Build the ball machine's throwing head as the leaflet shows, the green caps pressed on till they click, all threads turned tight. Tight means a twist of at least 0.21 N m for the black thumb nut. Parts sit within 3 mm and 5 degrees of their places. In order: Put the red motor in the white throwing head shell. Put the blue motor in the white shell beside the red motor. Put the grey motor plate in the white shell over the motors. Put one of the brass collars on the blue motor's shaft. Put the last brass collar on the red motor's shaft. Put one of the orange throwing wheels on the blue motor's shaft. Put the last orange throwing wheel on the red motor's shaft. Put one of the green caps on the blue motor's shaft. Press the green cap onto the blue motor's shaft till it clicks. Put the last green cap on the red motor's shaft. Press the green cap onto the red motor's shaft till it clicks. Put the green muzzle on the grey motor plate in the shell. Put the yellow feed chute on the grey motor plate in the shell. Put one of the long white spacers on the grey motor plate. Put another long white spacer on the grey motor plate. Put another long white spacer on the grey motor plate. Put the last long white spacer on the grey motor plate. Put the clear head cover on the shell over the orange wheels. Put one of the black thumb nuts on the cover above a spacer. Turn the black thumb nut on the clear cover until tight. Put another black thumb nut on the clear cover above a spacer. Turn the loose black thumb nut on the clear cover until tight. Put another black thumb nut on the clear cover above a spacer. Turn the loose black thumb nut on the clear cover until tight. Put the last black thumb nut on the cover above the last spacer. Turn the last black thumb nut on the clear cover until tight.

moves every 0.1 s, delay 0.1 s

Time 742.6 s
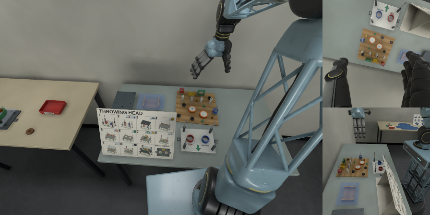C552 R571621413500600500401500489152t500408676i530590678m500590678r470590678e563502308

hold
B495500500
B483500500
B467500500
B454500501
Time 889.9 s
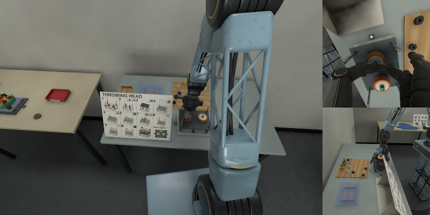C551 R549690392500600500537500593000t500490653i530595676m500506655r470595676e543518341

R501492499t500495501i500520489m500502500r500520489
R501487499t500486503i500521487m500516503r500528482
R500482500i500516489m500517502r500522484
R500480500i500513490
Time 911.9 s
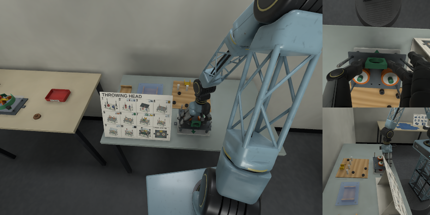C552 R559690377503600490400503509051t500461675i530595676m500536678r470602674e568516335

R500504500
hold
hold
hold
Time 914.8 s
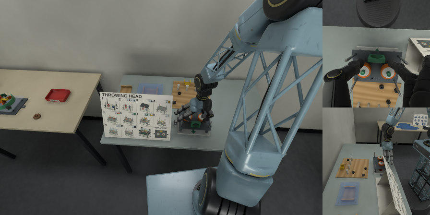C552 R559680377503600491400503509066t500454676i530625657m500543678r470625657e568512328

R500441501
R500439504
R500448517501500500500
R501465537502500500500
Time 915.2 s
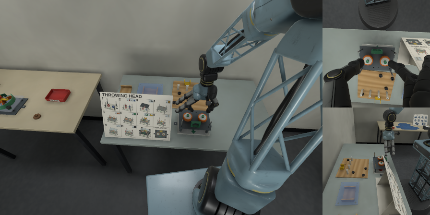C552 R559655378503600492400503509066t500454676i530625657m500543678r470625657e564502307

R501482553503499500500
R501494561503499500500
R500499561504499500500
R500501562505499500500
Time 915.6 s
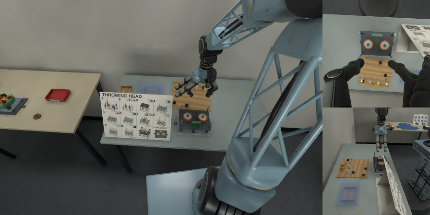C552 R559648400503600496400503508066t500454676i530625657m500543678r470625657e565504312

R501503562506499500500
R501507561506499501500
R501513560506498501500
R501521559506498500500
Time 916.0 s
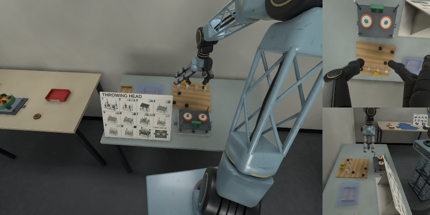C552 R560649425502600502400502507066t500454676i530625657m500543678r470625657e569512328

R501528555505499500500
R500534552505499500500
R501539549505499500500
R501541548505499500500
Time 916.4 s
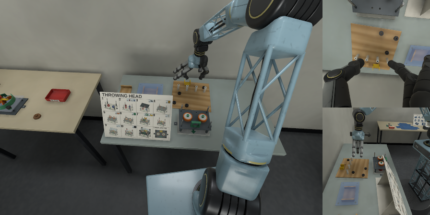C552 R561663450502600508400501505066t500454676i530625657m500543678r470625657e572528350

R500541547506499500500
R501542547506499500500
R501542547505499500500
R500542547505499501500
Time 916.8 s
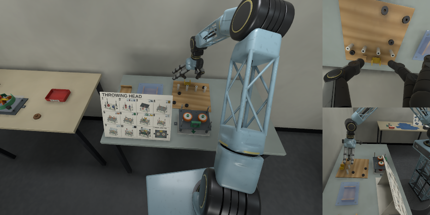C552 R561678468501599514400501504066t500454676i530625657m500543678r470625657e572540363

R500539543505499501500
R501533535504499500500
R500526525503499500500
R500521516503499500500
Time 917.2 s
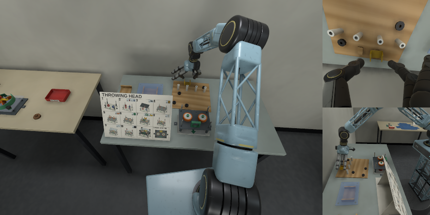C552 R561692484500598518400500502066t500454676i530625657m500543678r470625657e572559375

R501516508
R501510503
R500505501
R500502500
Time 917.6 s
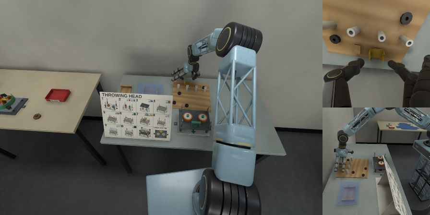C552 R562698488500598519400500502066t500454676i530625657m500543678r470625657e572565379

hold
hold
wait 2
R500502500t500501500m500498500
R501505500500501500500t500505500i500498502m500491499r500497502
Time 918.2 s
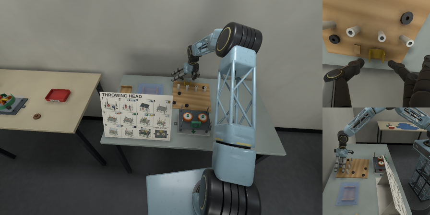C552 R561699488500598520400500502066t500454676i530625657m500543678r470625657e572565379

R501512499t500501500i500500499m500498500r500500501
R500517499t500505500i500499501m500493499r500499501
R499518500t500499500i500501499m500503500r500502499
R499515501i500504496
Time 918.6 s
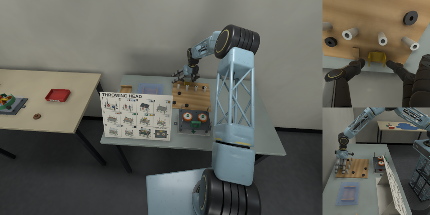C552 R562704487500598520400500503057t500457676i530622660m500538678r470624658e572568380

R500508500t500499500i500503497
hold
Ri500503497
hold
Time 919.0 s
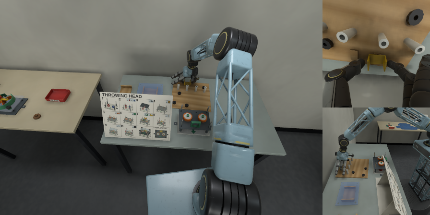C552 R562707487500598520400500503061t500456676i530622659m500541678r470625657e572570381

Rt500502500i500502498m500499500
R500500500t500505500m500495500
hold
Rt500505500i500503497
Rt500505500m500495500
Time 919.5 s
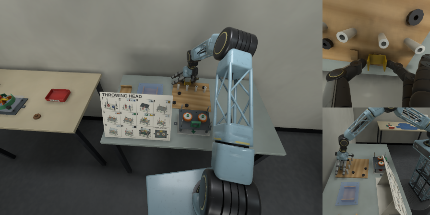C552 R562707487500598520400500503054t500460676i530621660m500537678r470625657e572570381

Rt500505500m500495500
Rt500505500
Rt500501500m500499500
Rt500503499i500503497m500495499r500499501
Rt500505499i500499501m500490498r500495504
Rt500507498i500495504m500487497r500491508
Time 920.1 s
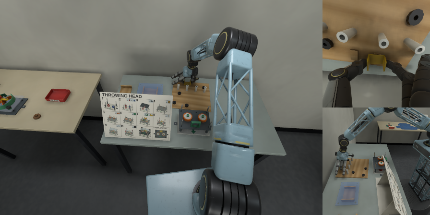C552 R562707487500598520400500503046t500464676i530620661m500534678r470623658e572570382

Ri500492506m500488497
R500500500500499500500t500509498i500492506m500488497r500492506
Ri500492506r500492506
R500500500500500500500i500492505r500492506
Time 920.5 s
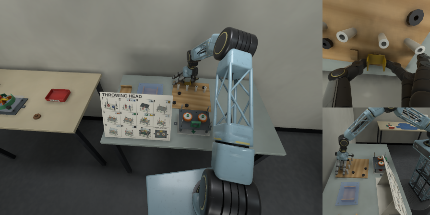C552 R562707487500598520400500502045t500464676i530613667m500533678r470614666e572570382

Ri500495504r500492505
hold
Ri500497502r500498501
R500498500i500498501r500496502
R500492500i500499500r500495503
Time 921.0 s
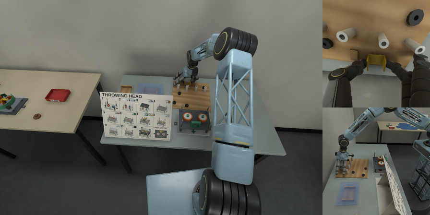C552 R562707487500598520400500502045t500465676i530606671m500533678r470605671e572570382

R500484499
R500473495i500498501r500496502
R500466488i500495502
R500466471500501500500
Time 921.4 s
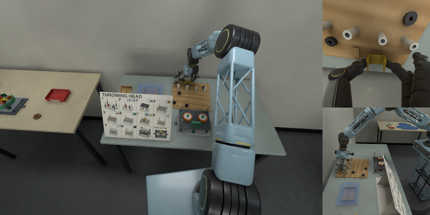C552 R562699486500598520400500502045t500465676i530604672m500533678r470600674e572562377

R501470455i500496502r500498501
R501476445500501500500i500495502r500498501
R500480442499501500500
R500483441499501500500
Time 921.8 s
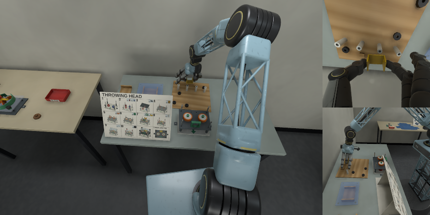C552 R562688471501598521400500503045t500465676i530599674m500533678r470599675e572547368

R500483441499501500500
R501484440499501500500
R501484440
R500484441498501500500
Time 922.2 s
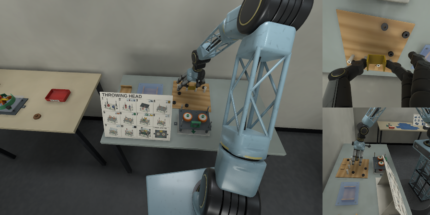C552 R562681446501598521400500505045t500465676i530596676m500533678r470598675e571529352

R500483441498502500500
R500484441
R501487442499501500500
R501504448
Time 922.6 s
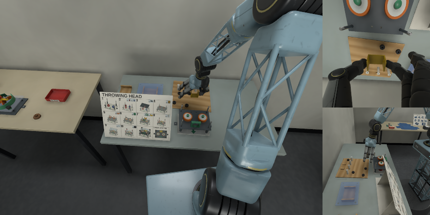C552 R561674421502598521400500507045t500465676i530595676m500533678r470598675e569516335

R500522458499501500500
R500535477
R500536492
R500530499
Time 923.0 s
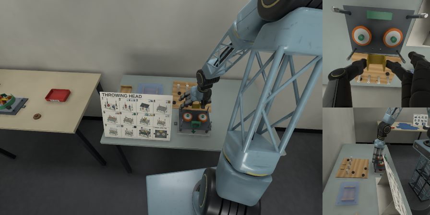C552 R561681404502598521400500508045t500465676i530595676m500533678r470598675e565513331

R500522500
R500512500
R500507500
hold
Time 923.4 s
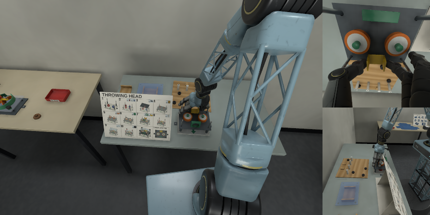C552 R561691403502598520400500508045t500465676i530595676m500533678r470598675e563518340

hold
hold
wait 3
R499500499
R499501499
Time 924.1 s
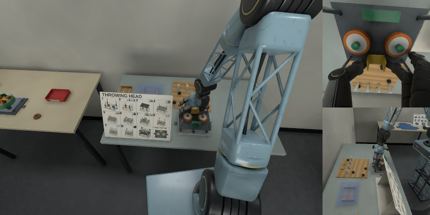C552 R561691403502598520400500508045t500465676i530595676m500533678r470598675e563519340

R500502499
R500504500
R500505500
R500504500
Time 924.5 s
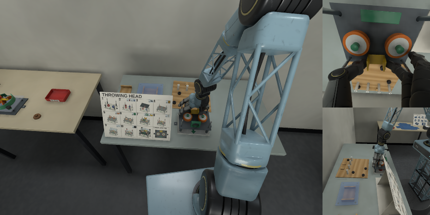C552 R561692403502598520400500508045t500465676i530595676m500533678r470598675e562519341

R500504500
hold
hold
hold
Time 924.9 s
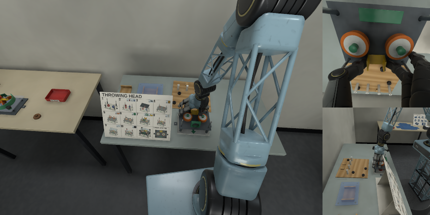C552 R561694403502598520400500508045t500465676i530595676m500533678r470598675e562520343

hold
hold
Rt500504500m500494499
Rt500501500m500499500
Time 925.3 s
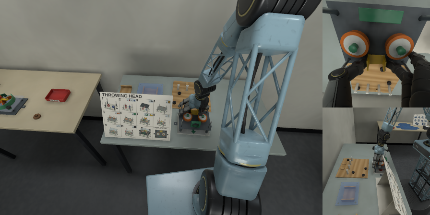C552 R561694403502598520400500508045t500465676i530595676m500533678r470598675e562520342

Rt500499500m500501500
hold
Rt500499500m500501500
Rt500499500m500501500
Rt500495500i500502499m500505500r500502499
Rt500492500i500514492m500507500r500514492
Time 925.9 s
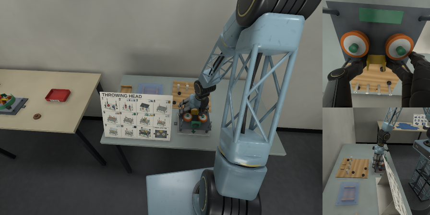C552 R561694403502598520400500508049t500463676i530595676m500535678r470598675e562520343

Rt500494500i500517491r500516490
Ri500516490r500516490
Ri500514490r500513490
Ri500513490r500512491
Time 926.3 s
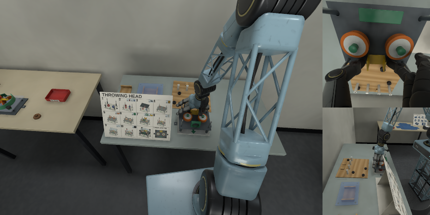C552 R561694403502598520400500508061t500457676i530611668m500541678r470612667e562520343

Ri500509493
Ri500506496r500505495
Ri500503498r500502498
hold
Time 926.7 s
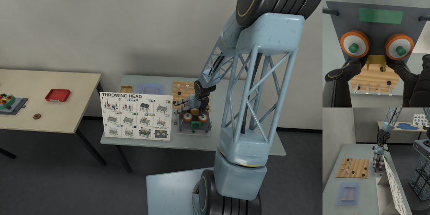C552 R561694403502598520400500508062t500456676i530624658m500542678r470623658e562520343

hold
R500499500
R500495500
R500490500
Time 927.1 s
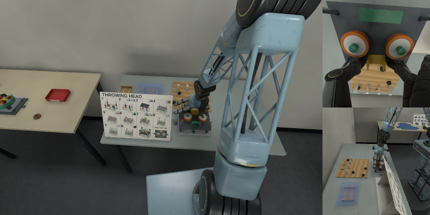C552 R561694403502598520400500508062t500456676i530624657m500542678r470624657e562520342

R501485500
R501480500
R500482500
R500490499
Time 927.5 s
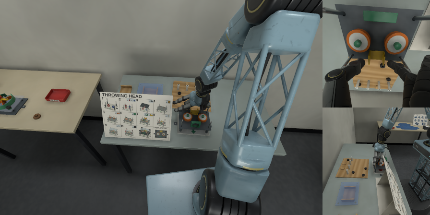C552 R561687403502598520400500508062t500456676i530624657m500542678r470624657e564517337

R500498500
hold
hold
R501496505500503500500t500504500m500497500
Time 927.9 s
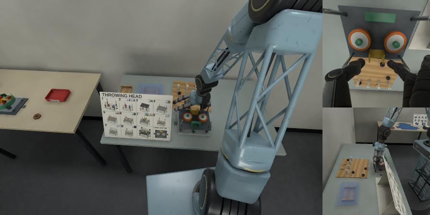C552 R561685403502598520400500508062t500456676i530624657m500542678r470624657e565515335

R502492511499507500500t500507500m500493500
R504494522498514501500t500510500m500490500
R506499532497520501500t500512500m500488500
R509504544496527501500t500508500m500493500
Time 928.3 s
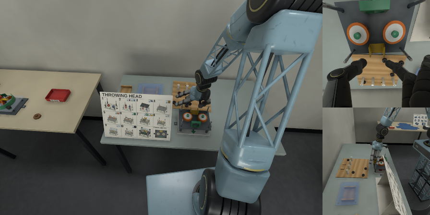C552 R563683410504598518403500522049t500463676i530624657m500535678r470624657e564516336

R510507552496532501500t500510498i500499501m500486497r500498502
R512509555496534502500t500501500i500500499m500499500r500501500
R512509556496534503500t500503500m500498500
R512509555497534503500t500508498i500499500m500489497r500499501
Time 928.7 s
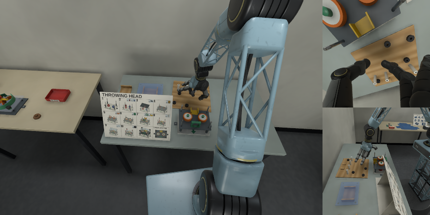C552 R568687434507599507427500568032t500471675i530622660m500526677r470625657e561529354

R512509555498534503500t500521493i500498501m500470488r500495504
R512509555498534504500t500501501i500505496m500501501r500501499
R513509554499533504500t500496502m500510504
R511509546500528503500r500505496
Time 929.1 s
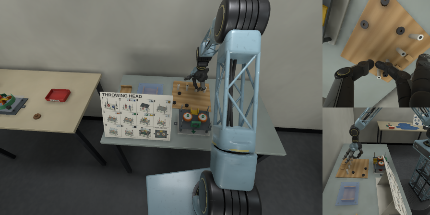C552 R573690454504600501464501593007t500481673i530618663m500512674r470620661e560542365

R508508536500522503500r500505496
R506509524501515502500i500503497r500502498
R504510515501510501500
R501508507t500499500r500501499
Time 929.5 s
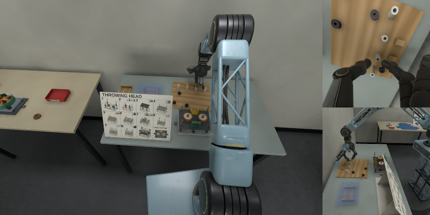C552 R576695468500600499494501600028t500474676i530623659m500525678r470623659e560557376

R500505502i500503497r500503497
hold
Rr500503497
Rr500503497
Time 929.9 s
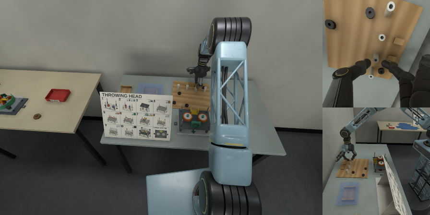C552 R576696469501600500495500600028t500473676i530622659m500525678r470622659e561558377

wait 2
R500502500
R500505499
R501511499
R501517500
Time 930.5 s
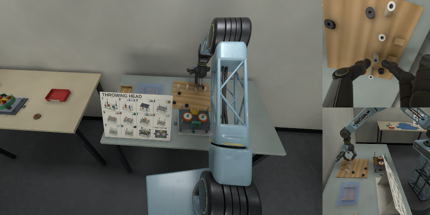C552 R576697468501600500494500600028t500473676i530622659m500525678r470622659e561558377

R500518500
R500515500
R500508499
hold
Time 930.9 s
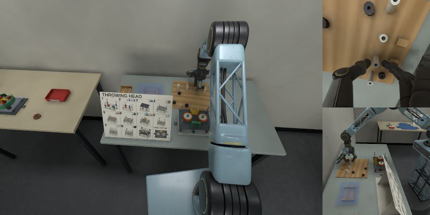C552 R577704468501600500494500600028t500473676i530622659m500525678r470622659e561562379

hold
hold
Rt500502500i500503497m500498500r500502498
Rt500505500m500495500
hold
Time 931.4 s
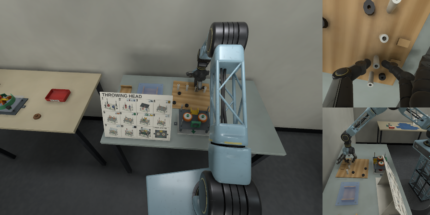C552 R577704468501600500494500600028t500473676i530622659m500525678r470622659e561563379

Rt500505500i500503497m500495500r500503497
Rt500505500m500495500
Rt500505500m500495500
Rt500505500m500495500
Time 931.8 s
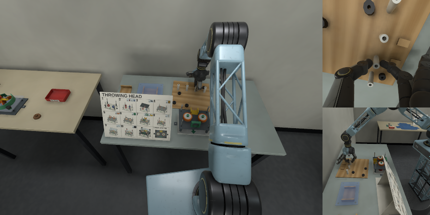C552 R577704468501600500494500600017t500479676i530621660m500519678r470621660e561563379

R500498500t500501500m500498499
R500492500t500503498i500502498m500494497r500502498
R500484499t500505497i500498501m500489495r500498501
R501476491t500507497i500494505m500488495r500494505
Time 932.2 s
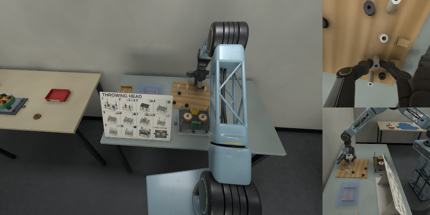C552 R577703468501600500494500600014t500480676i530621661m500517678r470621661e561562379

R502471479500501501500i500493505r500493505
R504470463500502500500i500494504m500489496r500494504
R505471449500502500500i500495503r500495503
R506473442500502500500i500493505r500493504
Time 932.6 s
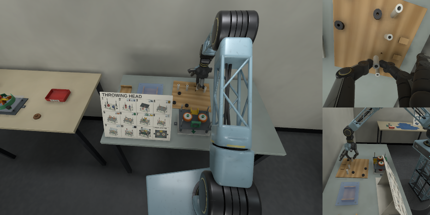C552 R577692460500600501496500600012t500481675i530612667m500516677r470612667e561549371

R507474441500502500500i500492505r500492505
R507475441500502500500r500492505
R506474441500502500500i500499501r500493504
R506474441500503500500i500499500
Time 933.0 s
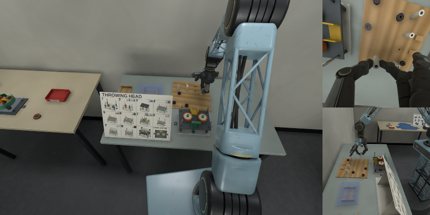C552 R580681436500600502499498600012t500481675i530603673m500516677r470604672e562530354

R507475442
R506479450499502500500i500499500r500498501
R505484460i500497501r500498501
R503493471499501500500i500496502
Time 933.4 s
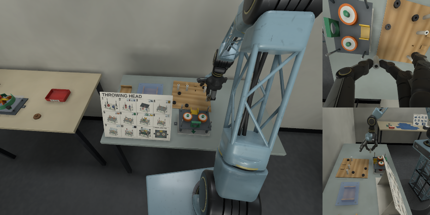C552 R582670410500600504502496600012t500481675i530603673m500516677r470599675e561513332

R502500480
R502503490i500495502r500499500
R501504497
hold
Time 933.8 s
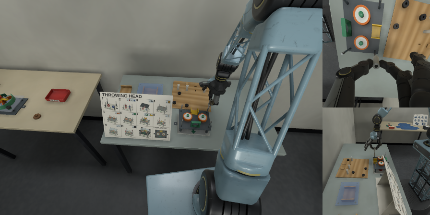C552 R583669403500600503503497600012t500481675i530597675m500516677r470597675e562512330

R500502500499500500500i500498501r500497501
R500500500
hold
hold
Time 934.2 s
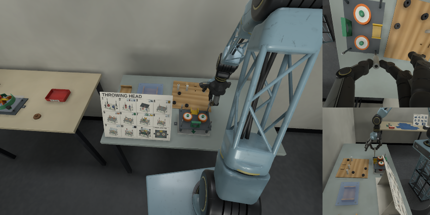C552 R583670403500600502503498600012t500481675i530595676m500516677r470595676e562512330

hold
R500500499
hold
R500501499
R500503499
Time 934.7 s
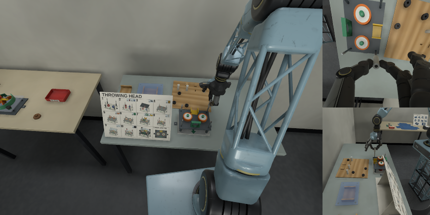C552 R583670403500600502503498600012t500481675i530594677m500516677r470595676e562512330

R500504499
R500504500
R500504500
R500503500
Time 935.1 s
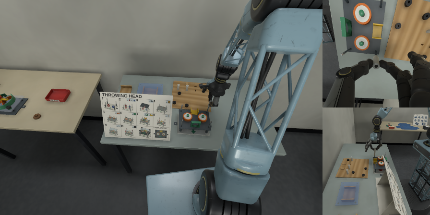C552 R583672403500600502503498600012t500481675i530594677m500516677r470595676e562513331

R500502500
hold
hold
hold
hold
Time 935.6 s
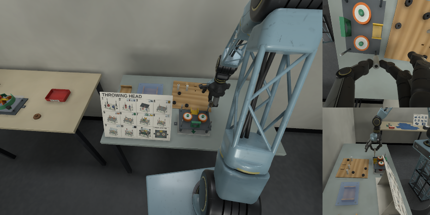C552 R583673403500600502503498600012t500481675i530594677m500516677r470595676e562513332

R500504500
R500510500
R500517500
R500522500
R500525499
